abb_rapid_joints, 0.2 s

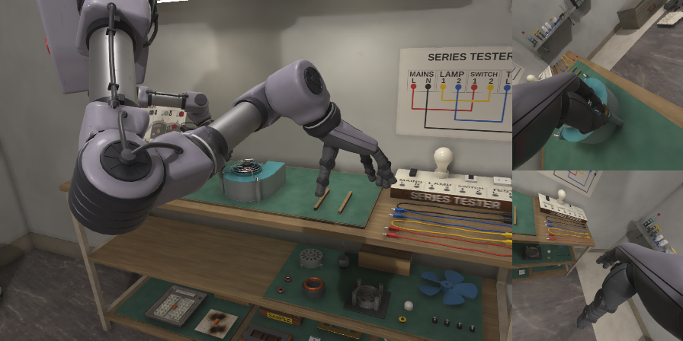R joints -24 56 140 26 -69 42, 381 -360 335, 0 0 -100, 100 0 0, 96, tips 15 -12 123, 26 105 124, 5 106 125, -16 106 122, -40 102 103. L joints -21 45 101 78 -57 -68, 314 398 113, 1 0 -100, -48 88 -1, 0, tips 20 -35 124, 21 -56 124, 5 -45 63, -12 -42 56, -28 -40 51. Torso joints 650. Base. Camera 8 -973 667, 28 88 -38, 94 -33 -8
T_ROB_R: MoveAbsJ [-23.9,55.8,139.8,25.6,-69.3,42.3], vmax, fine, tool0;
T_ROB_R: g_MoveTo 96.0;
T_ROB_R: Set_thumb [15.0,-12.1,123.0];
T_ROB_R: Set_index [25.9,105.5,124.4];
T_ROB_R: Set_middle [5.0,106.4,125.3];
T_ROB_R: Set_ring [-16.1,106.2,121.7];
T_ROB_R: Set_little [-39.7,102.1,103.2];
T_ROB_L: MoveAbsJ [-21.1,44.9,100.9,77.7,-57.5,-67.6], vmax, fine, tool0;
T_ROB_L: g_MoveTo 0.1;
T_ROB_L: Set_thumb [19.9,-35.1,124.2];
T_ROB_L: Set_index [21.2,-55.6,124.3];
T_ROB_L: Set_middle [5.0,-44.8,62.7];
T_ROB_L: Set_ring [-11.7,-42.5,55.7];
T_ROB_L: Set_little [-27.7,-39.8,51.0];
Set_torso [649.8];
Set_base [0.0,0.0,0.0];

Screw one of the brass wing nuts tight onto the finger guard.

T_ROB_R: MoveAbsJ [-24.3,56.5,139.8,25.5,-68.8,43.0], vmax, fine, tool0;
T_ROB_R: Set_thumb [15.0,-12.0,123.1];
T_ROB_R: Set_index [25.9,105.4,124.4];
T_ROB_R: Set_middle [5.0,106.3,125.3];
T_ROB_R: Set_ring [-16.1,106.2,121.8];
T_ROB_R: Set_little [-39.7,102.0,103.2];
T_ROB_L: MoveAbsJ [-24.8,44.9,104.1,72.2,-50.5,-56.0], vmax, fine, tool0;
T_ROB_L: g_MoveTo 0.9;
T_ROB_L: Set_thumb [19.0,-34.6,124.2];
T_ROB_L: Set_index [21.2,-56.5,124.4];
T_ROB_L: Set_middle [5.0,-44.6,62.4];
T_ROB_L: Set_ring [-11.6,-42.5,55.6];
T_ROB_L: Set_little [-27.5,-39.9,50.9];
